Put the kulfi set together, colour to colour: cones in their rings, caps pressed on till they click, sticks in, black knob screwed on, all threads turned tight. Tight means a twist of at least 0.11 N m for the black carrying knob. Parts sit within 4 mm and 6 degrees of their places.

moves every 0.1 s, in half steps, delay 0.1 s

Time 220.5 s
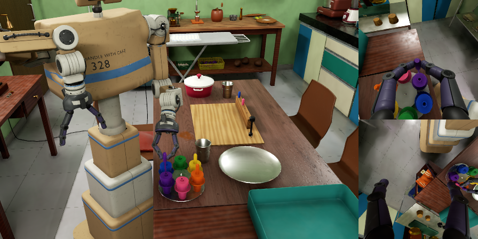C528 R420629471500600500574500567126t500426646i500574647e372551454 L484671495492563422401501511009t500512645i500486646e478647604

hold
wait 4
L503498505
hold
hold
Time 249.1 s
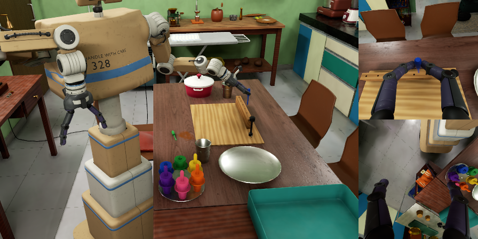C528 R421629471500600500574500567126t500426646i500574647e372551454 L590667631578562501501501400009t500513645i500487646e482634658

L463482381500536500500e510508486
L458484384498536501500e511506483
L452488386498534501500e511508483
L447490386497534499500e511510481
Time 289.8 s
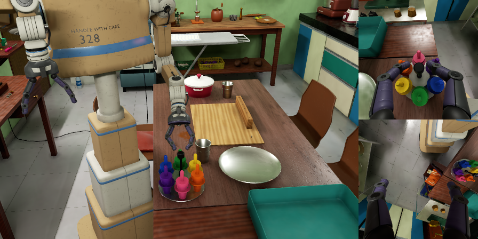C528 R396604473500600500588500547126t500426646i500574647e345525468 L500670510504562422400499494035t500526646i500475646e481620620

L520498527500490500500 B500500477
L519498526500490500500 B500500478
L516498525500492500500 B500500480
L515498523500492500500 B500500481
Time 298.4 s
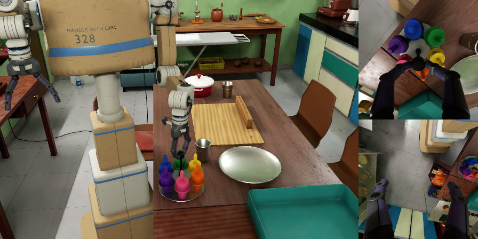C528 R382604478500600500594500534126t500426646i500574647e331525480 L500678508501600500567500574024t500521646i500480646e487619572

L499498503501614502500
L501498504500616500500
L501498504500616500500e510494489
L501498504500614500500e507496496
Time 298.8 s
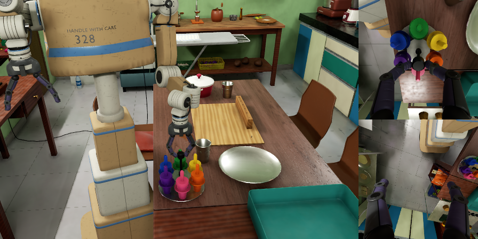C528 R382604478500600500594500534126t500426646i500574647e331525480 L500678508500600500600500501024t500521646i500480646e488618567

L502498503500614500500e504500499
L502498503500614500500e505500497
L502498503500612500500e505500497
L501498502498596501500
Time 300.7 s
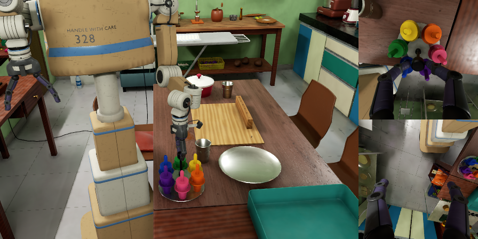C528 R382604478500600500594500534126t500426646i500574647e331525480 L500678508500600500525500403033t500525646i500476647e488617566

L502496503500422500500
L502496503500402500500
L499498503500392500500
L499498503499388498500
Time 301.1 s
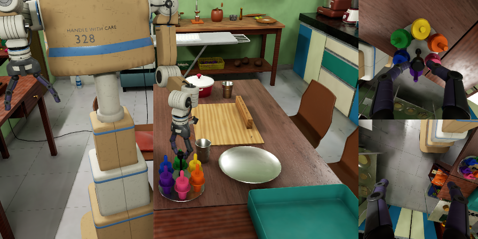C528 R382604478500600500594500534126t500426646i500574647e331525480 L500678508500600500574501433034t500526646i500475647e487618569

L501498502499390498500
L502498503500390500500
L501498502500388500500
L499498503500388500500
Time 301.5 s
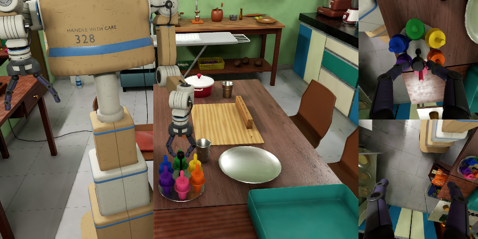C528 R382604478500600500594500534126t500426646i500574647e331525480 L500678508500600500600500506034t500526646i500475647e487619572

L499498503500388500500
L502498503500388500500
L501498502500388500500
L501498502500392500500
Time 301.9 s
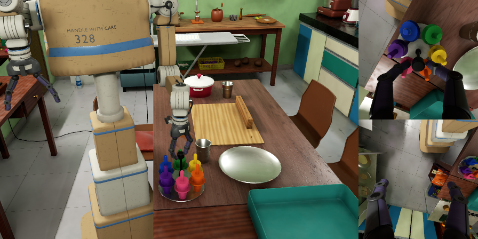C528 R382604478500600500594500534126t500426646i500574647e331525480 L500678508500600500565500576034t500526646i500475647e488620575

L501496502499390498500
L501496502499388498500
L499498503500388500500
L499498503500390500500
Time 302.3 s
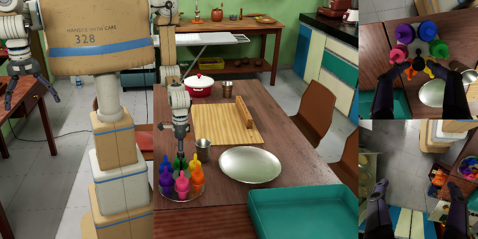C528 R382604478500600500594500534126t500426646i500574647e331525480 L500678508500600500492500600034t500526646i500475647e489620576

L501498502500390500500
L502498503500388500500
L502498503500390500500
L499498503500388500500
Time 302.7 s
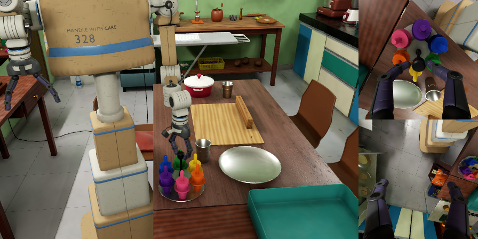C528 R382604478500600500594500534126t500426646i500574647e331525480 L500678508500600500424500564034t500526646i500475647e490620575

L499498503500388500500
L501498502500390500500
L501496502500390500500
L499498503502390499500
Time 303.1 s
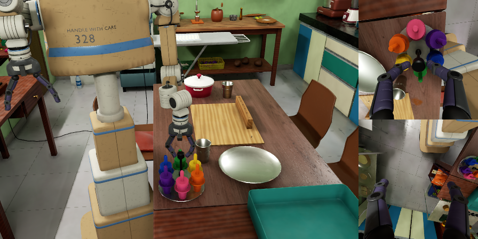C528 R382604478500600500594500534126t500426646i500574647e331525480 L500678508500600499400500491034t500526646i500475647e491619573

L499498503502388499500
L501498502500388500500
L501496502500390500500
L499496503500390500500e499494479
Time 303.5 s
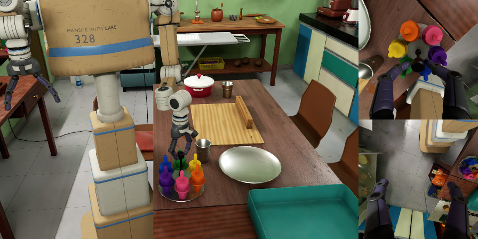C528 R382604478500600500594500534126t500426646i500574647e331525480 L500678508500600499437500422034t500526646i500475647e492618569

L499498503500390500500e498496489
L501498504501390502500e498498494
L501498504501388502500e499498496
L502496503500392500500t500496500i500505500
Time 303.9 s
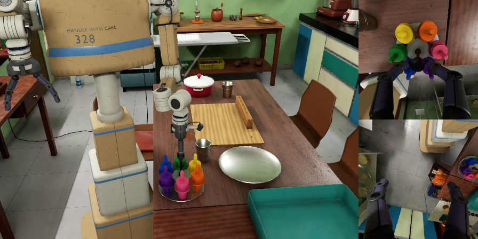C528 R382604478500600500594500534126t500426646i500574647e331525480 L500678508500600500511500401034t500526646i500475647e492617567

L501496502502408499500e498496489
L501496502502432499500t500496500
L501498502500462500500i500504499
Lt500495499i500509497
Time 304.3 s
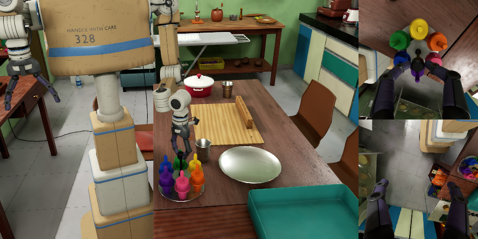C528 R382604478500600500594500534126t500426646i500574647e331525480 L500678508500600500565500424027t500522646i500478647e492617566

L499498503500498500500t500492497i500515495
hold
L501496502t500492497i500514495
L501496502500504500500t500493498i500512496
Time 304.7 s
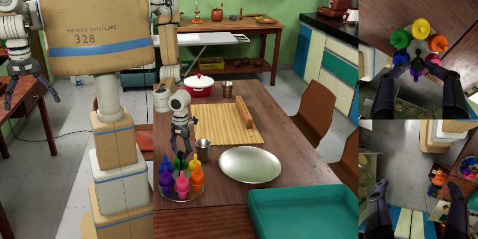C528 R382604478500600500594500534126t500426646i500574647e331525480 L500678508500600500567500425023t500520645i500480646e491617565

L501496502500524500500t500494499i500511497
L501496502498550501500t500495499i500510497
L501496502498580501500
L501496502498598501500t500496498i500509497
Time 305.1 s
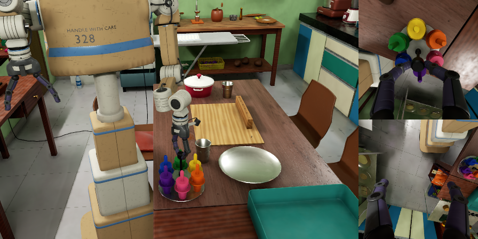C528 R382604478500600500594500534126t500426646i500574647e331525480 L500678508500600500547500412024t500520646i500480647e492617566

L501496502500610500500t500497499i500507498
L501496502497610499500t500498499i500506498
L501496502497610499500
L501496502498610501500t500497499i500508498
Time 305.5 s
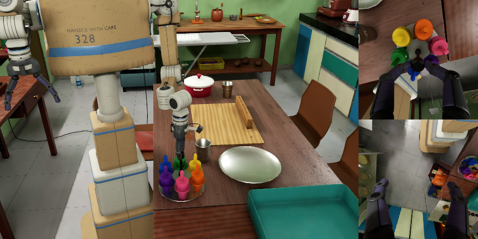C528 R382604478500600500594500534126t500426646i500574647e331525480 L500678508500600500472500404024t500520646i500479647e492619570

L502498503500612500500t500496499i500509497
L501496502498610501500
L501496502498610501500
L501496502498612501500i500508498
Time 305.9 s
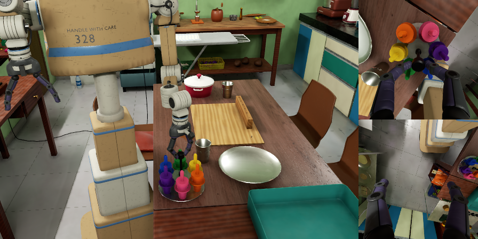C528 R382604478500600500594500534126t500426646i500574647e331525480 L500678508500600500412500453024t500521646i500480646e491620574

L501496502498612501500i500507498
L499496503498610501500
L499496503500610500500t500496499i500505499
L501496502500614500500t500497499i500504499
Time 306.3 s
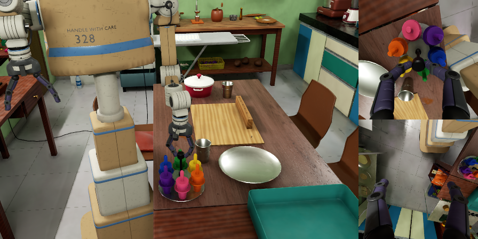C528 R382604478500600500594500534126t500426646i500574647e331525480 L500678508500600500405500530024t500521646i500480647e490620575

L501496502498612501500
L499498503498610501500t500498499i500503499
L499498503500610500500i500502499
L501496502500612500500t500498499
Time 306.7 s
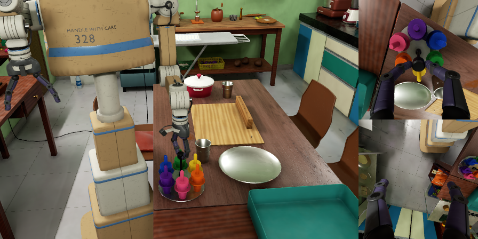C528 R382604478500600500594500534126t500426646i500574647e331525480 L500678508500600500455500589025t500522646i500480647e488620576

L501496502500612500500
L499496503500610500500t500495499i500506498
L499496503500612500500t500494498i500508497
L501496502501614502500t500494498
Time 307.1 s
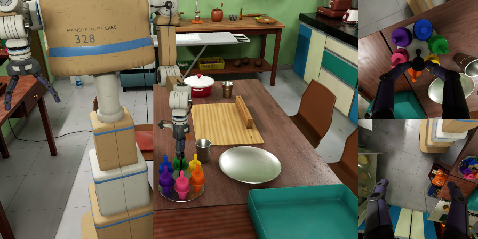C528 R382604478500600500594500534126t500426646i500574647e331525480 L500678508501600500532500595025t500521646i500480647e488620574

L501496502501612502500i500507498
L501496502500610500500e503492472
L501496502498610501500
L499496503498612501500
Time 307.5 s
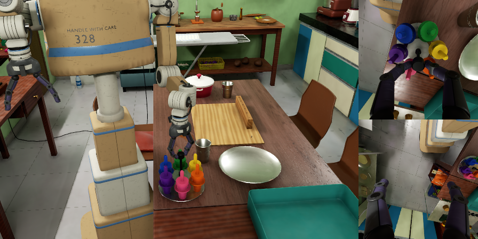C528 R382604478500600500594500534126t500426646i500574647e331525480 L500678508500600500590500543024t500521646i500480647e488619571

L501496502500610500500
L501496502500612500500e509492480
L501496502500610500500e506494487
L499496503500612500500t500496499e504498495
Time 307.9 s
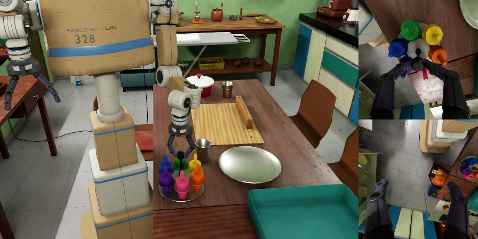C528 R382604478500600500594500534126t500426646i500574647e331525480 L500678508500600500594500466024t500520646i500480647e488618567

L499496503500612500500e502498496
L499496503500610500500e502498496
L501496502500594500500t500496499i500506498e503500498
L501496502500570500500t500497499
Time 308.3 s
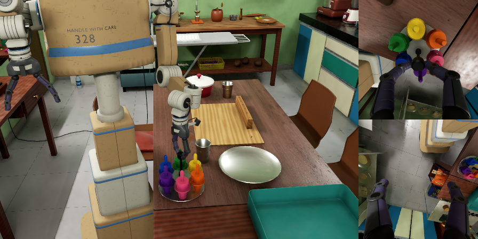C528 R382604478500600500594500534126t500426646i500574647e331525480 L500678508500600500543500410024t500521646i500480647e488617566

L499496503498538501500
Li500505498
L501496502500502500500
hold
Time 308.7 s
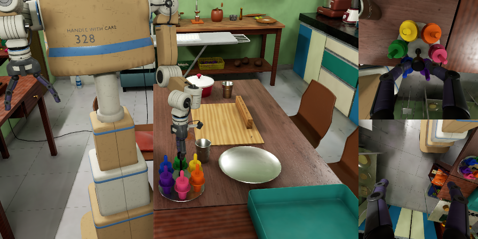C528 R382604478500600500594500534126t500426646i500574647e331525480 L500678508500600500521500402024t500521646i500480647e488617566

Lt500496499i500507498
Li500506498
Lt500499500i500502500
Lt500501500i500499500
Lt500504500i500497500
Lt500504500i500497500
hold
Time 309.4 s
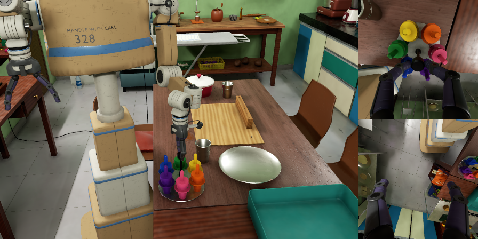C528 R382604478500600500594500534126t500426646i500574647e331525480 L500678508500600500521500402027t500522646i500478647e488617566

Li500498500
Lt500501500
L499498503500496500500
L499498503500476500500
L501496504500450500500
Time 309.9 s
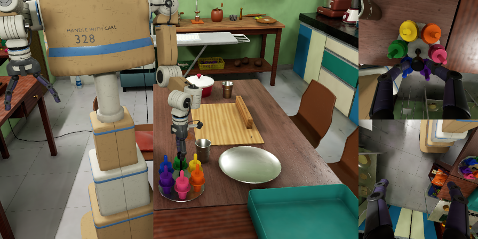C528 R382604478500600500594500534126t500426646i500574647e331525480 L500678508500600500521500402033t500525646i500475647e488617566

L501496504499422498500
L499498503499402498500
L501498502500390500500
L502498503500390500500
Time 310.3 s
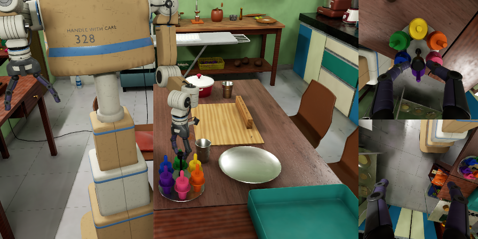C528 R382604478500600500594500534126t500426646i500574647e331525480 L500678508500600500566500425034t500525646i500475647e488618569

L501498502500390500500
L499498503500388500500
L499498503500388500500
L499498503499388498500
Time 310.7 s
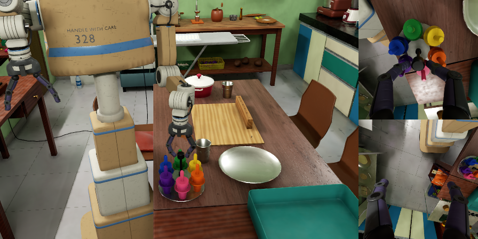C528 R382604478500600500594500534126t500426646i500574647e331525480 L500678508500600500600500495034t500525646i500475647e487619572

L502498503499390498500
L502498503500390500500
L501498502500390500500
L501498502500388500500
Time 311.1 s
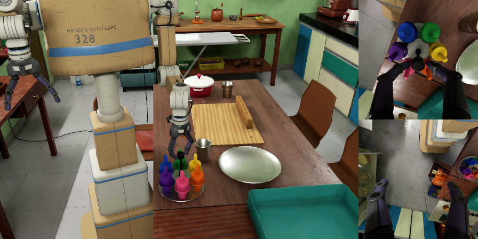C528 R382604478500600500594500534126t500426646i500574647e331525480 L500678508500600500574500567034t500525646i500475647e488620575

L501496502500388500500
L499496503500388500500
L499498503500388500500
L501498502500388500500
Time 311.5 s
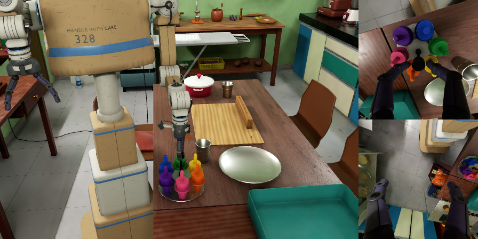C528 R382604478500600500594500534126t500426646i500574647e331525480 L500678508500600500504500600034t500525646i500475647e489620575

L501498502500388500500
L501498502500388500500
L501498502502390499500
L501498502502388499500
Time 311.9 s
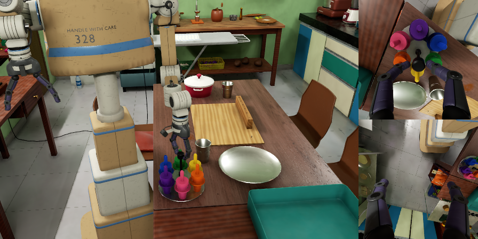C528 R382604478500600500594500534126t500426646i500574647e331525480 L500678508499600500431500572034t500525646i500475647e490620575

L499498503500390500500
L499496503499390498500
L499498503500388500500
L502498503502388499500
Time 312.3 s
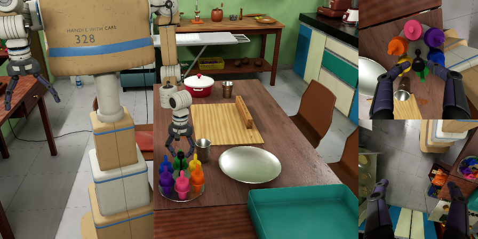C528 R382604478500600500594500534126t500426646i500574647e331525480 L500678508500600500400500502034t500525646i500475647e491619573

L501498502500388500500
L499496503500386500500
L499496503500390500500
L499498503502390499500e500494481
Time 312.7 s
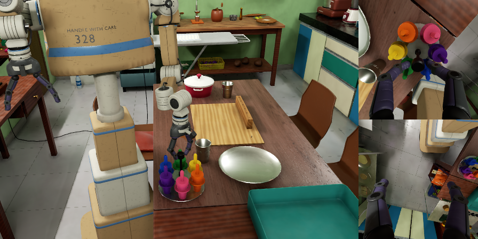C528 R382604478500600500594500534126t500426646i500574647e331525480 L500678508500600499430499429034t500525646i500475647e491618569

L499498503503390501500e498496489
L501496502500390500500e498498494
L502496503500388500500e498498494
L502498503500390500500t500495500i500506500
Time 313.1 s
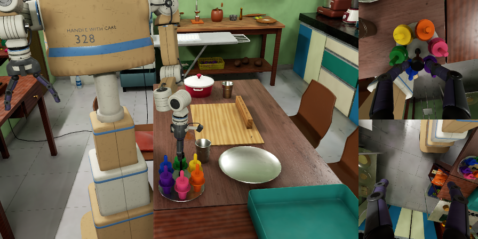C528 R382604478500600500594500534126t500426646i500574647e331525480 L500678508500600500500500400034t500525646i500475647e492617567

L499498503500410500500e497496492
L499498503500432500500t500495500
L502496503500462500500t500499500i500502499
L501496502500484500500t500490496i500517493
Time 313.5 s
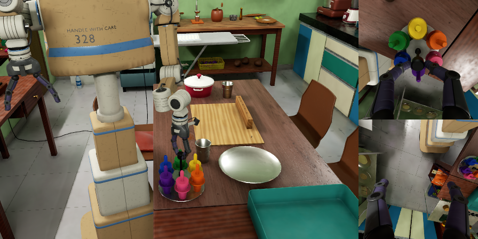C528 R382604478500600500594500534126t500426646i500574647e331525480 L500678508500600500561500421026t500521646i500479647e491617566

Lt500479491i500531485
Lt500475488i500537480
L501496502500506500500t500475487i500538479
L501496502500526500500t500475488
